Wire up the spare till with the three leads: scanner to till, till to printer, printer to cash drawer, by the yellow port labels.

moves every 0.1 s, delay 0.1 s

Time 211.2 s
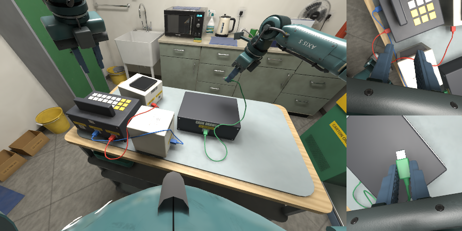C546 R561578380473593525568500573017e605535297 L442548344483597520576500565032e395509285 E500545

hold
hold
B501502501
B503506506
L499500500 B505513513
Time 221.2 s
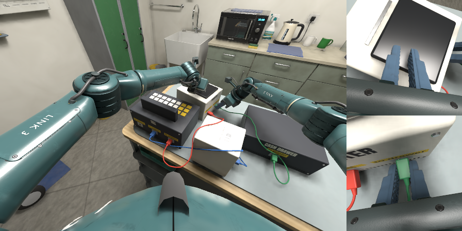C545 R564627392462586535568501573017e595562301 L533599394534572561587500452014e460546311 E500545

L499507501
hold
hold
R501501502501500501500 L499509501
R499501503 L499510501
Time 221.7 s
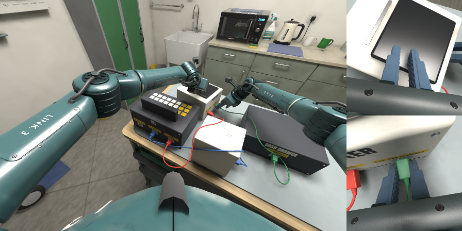C545 R564627392462586535568501573017e596562301 L533599394534572560587500451014e460546311 E500545

R496501505502500501500 L499511501
R494501508502500502500
R492501509
R492501510503500503500
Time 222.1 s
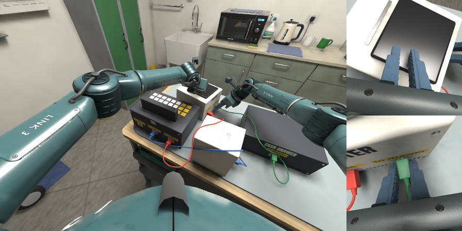C545 R563627393461585535568501573017e594562302 L533599395533572561588500452014e460546311 E500545

R492501510
hold
hold
R494501508502500501500
R497501506
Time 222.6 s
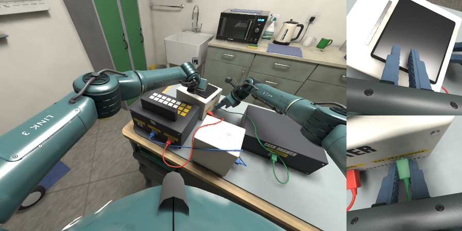C545 R564627392461585535568501574017e595562302 L533599394534572561587500452014e460546311 E500545

R499501503501500501500
R501501501
R501501501
R501501501500500500500 L499511501498500501500
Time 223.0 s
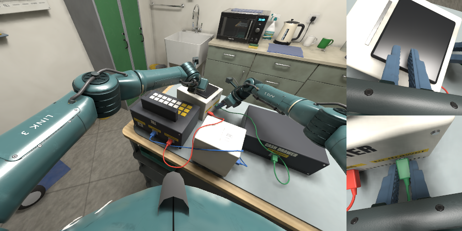C545 R564627392460585536568501573017e596562301 L533599394534572561587500451014e460546311 E500545

hold
hold
R501501501500500500515 L499507501
R502500501 L499501501
R502497500 L500490500499500500500
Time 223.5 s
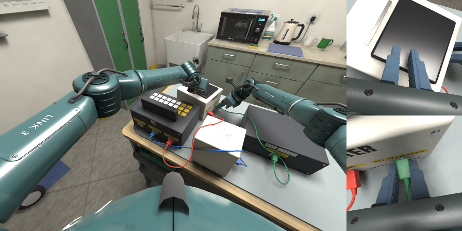C545 R564627392461585536568501573022e596562300 L533599394533572560587500451014e460546311 E500545

R501492499 L500478500
R502483497 L498466498501500500500
R504475496 L494462496
R503467496 L485463491499499500500
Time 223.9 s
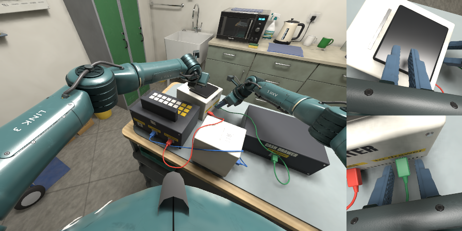C546 R565620391461585536568501573032e600559299 L532587393533572561587501451014e456539311 E500545

R503460496 L474466486497498501500e466471501
R501455496500501500500 L464473480495497502500e460471499
R500452494500502499500 L457477477494496503500
R498452487499504499500 L454480475494496503500
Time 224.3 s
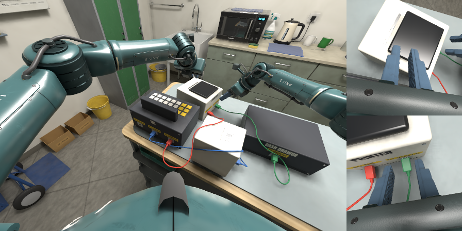C546 R566604389461585536569500573032e606550297 L521576387530576558589500455014e440527311 E500545

R496453480498507498500e519473486 L453480474494497503500
R495455473497510497500e520472485 L454480474494497503500
R494457469497511497500 L454479474494496503500
R494458466496512498500 L453480475494496503500
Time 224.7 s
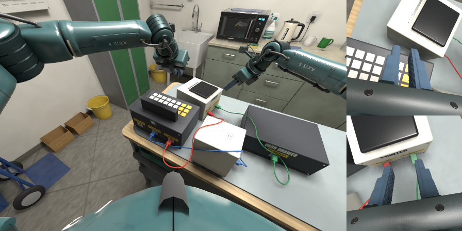C546 R564585380469587538576499564032e614539290 L501567376524581553591500459014e422520306 E500545

R494459467496512498500 L454480475494496503500
R493459467496512498500 L454480475494497502500
R493458467495512498500 L454480475493497502500
R493457467495512498500 L453480475493496503500
